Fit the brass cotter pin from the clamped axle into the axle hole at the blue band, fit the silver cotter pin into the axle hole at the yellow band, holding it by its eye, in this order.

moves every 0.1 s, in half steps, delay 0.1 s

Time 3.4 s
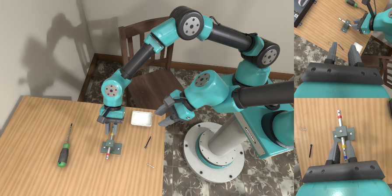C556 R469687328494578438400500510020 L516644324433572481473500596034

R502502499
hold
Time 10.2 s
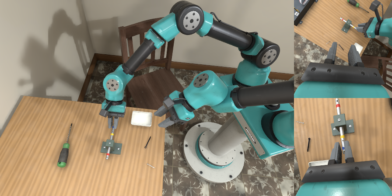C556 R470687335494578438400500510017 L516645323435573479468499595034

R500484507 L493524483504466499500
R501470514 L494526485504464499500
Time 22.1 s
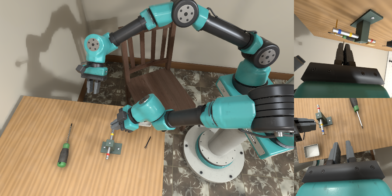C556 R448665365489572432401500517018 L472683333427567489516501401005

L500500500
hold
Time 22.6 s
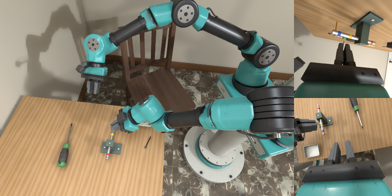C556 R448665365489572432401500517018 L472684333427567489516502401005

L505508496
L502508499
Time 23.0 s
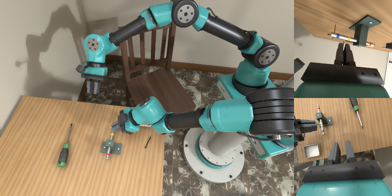C556 R448665365489572432401500517018 L473686333427567489516502401005

hold
L500504500
L500506500
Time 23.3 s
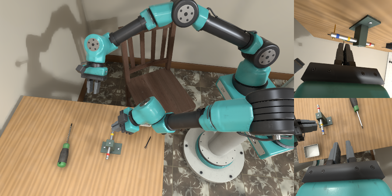C556 R448665365489572432401500517018 L473686333427567489516502401005

hold
L499502498
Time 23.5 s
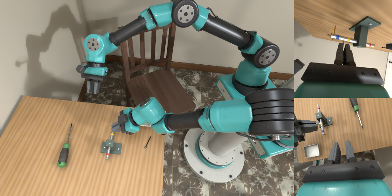C556 R448665365489572432401500517018 L473687333427567489516502401005

L499504498
L500504500
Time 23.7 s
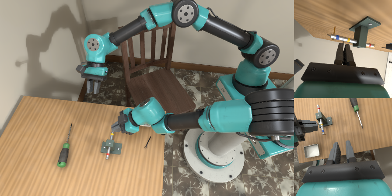C556 R448665365489572432401500517018 L472687332427567489516502401005

hold
hold
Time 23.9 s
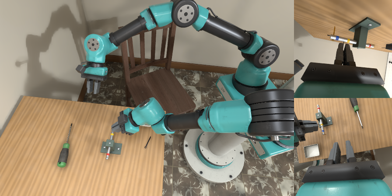C556 R448665365489572432401500517018 L472687332427567489516502401005

L500502500
L500504500
L500508500
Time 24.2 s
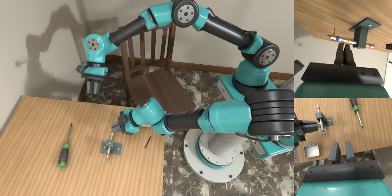C556 R448665365489572432401500517018 L472688332427567489516502401005

L500508500
L500510500
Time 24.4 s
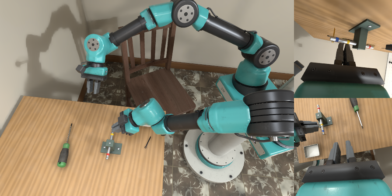C556 R448665365489572432401500517018 L472689333427567489516502401005

L500510500
L500510500
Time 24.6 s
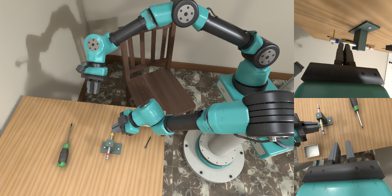C556 R448665365489572432401500517018 L473690332427567489516502401003

L497510500500500500497
L500510500
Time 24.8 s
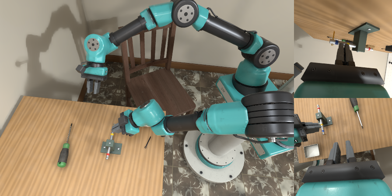C556 R448665365489572432401500517018 L473691332427567489516502401002

L501510502
L500512500
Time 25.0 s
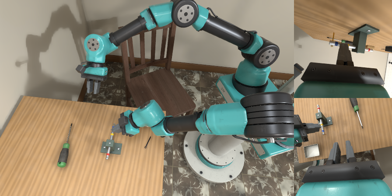C556 R448665365489572432401500517018 L473691332427567489516502401000

L500496500
hold
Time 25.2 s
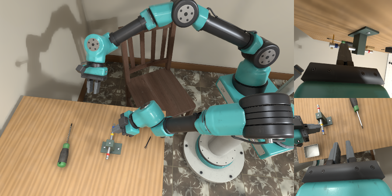C556 R448665365489572432401500517018 L473693332427567489516502401000

hold
hold
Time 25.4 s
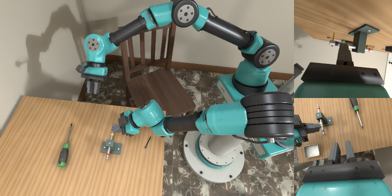C556 R448665365489572432401500517018 L473691333427567489516502401000

hold
hold
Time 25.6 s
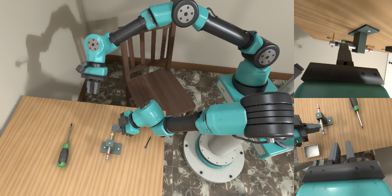C556 R448665365489572432401500517018 L473691333427567489516502401000

L500500500500500500518
hold
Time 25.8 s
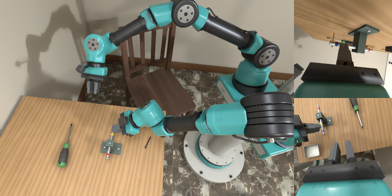C556 R448665365489572432401500517018 L473691333427567489516502401000

hold
hold
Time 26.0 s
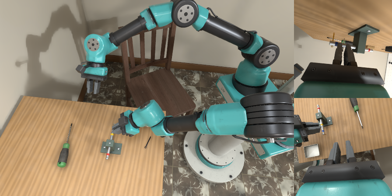C556 R448665365489572432401500517018 L473691333427567489516502401014

hold
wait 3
L510484500500500500503
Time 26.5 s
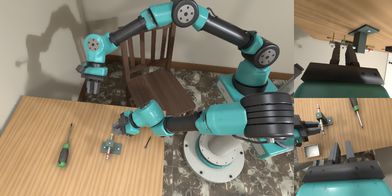C556 R448665365489572432401500517018 L473691333427567489516502401018

L521464502
L534442505
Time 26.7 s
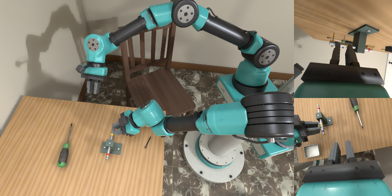C556 R448665365489572432401500517018 L474690333427567489516502401021

L543430508
L550424508
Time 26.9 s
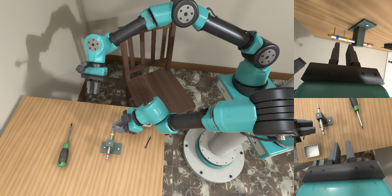C556 R448665365489572432401500516018 L477684333427567489516502401021

L552428509
L545442507
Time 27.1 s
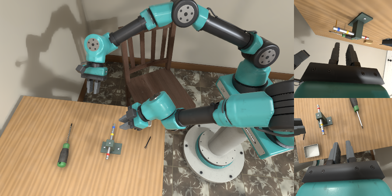C556 R448665365489572432401500516018 L483676334427567489516502401021

L531462505
L517478503
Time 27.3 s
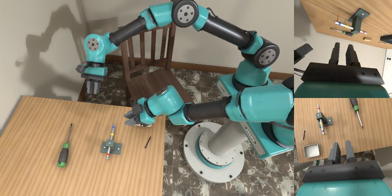C556 R448665365489572432401500516018 L488669335427567489516502401021

L506494501
hold
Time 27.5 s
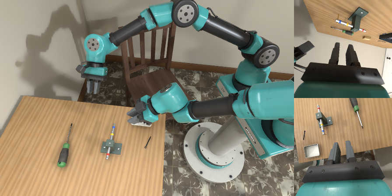C556 R448665365489572432401500516018 L490666335427567489516502401021

hold
hold
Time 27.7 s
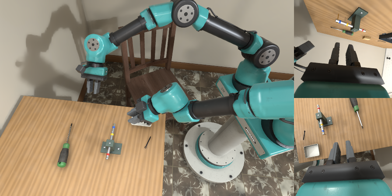C556 R448665365489572432401500517018 L490666335427567489516502401021

hold
hold
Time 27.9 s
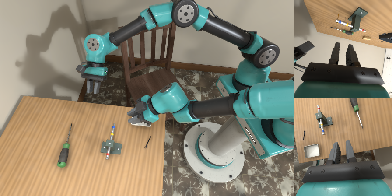C556 R448665365489572432401500517018 L490666335427567489516502401021

hold
hold
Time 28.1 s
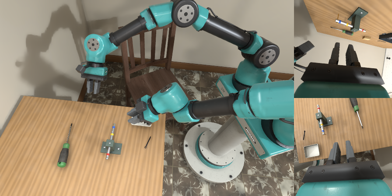C556 R448665365489572432401500517018 L490666335427567489516502401021

hold
hold
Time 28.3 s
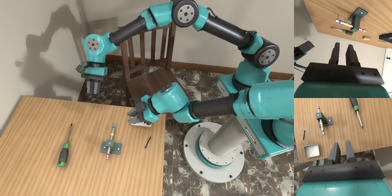C556 R448665365489572432401500517018 L490666335427567489516502401021

done
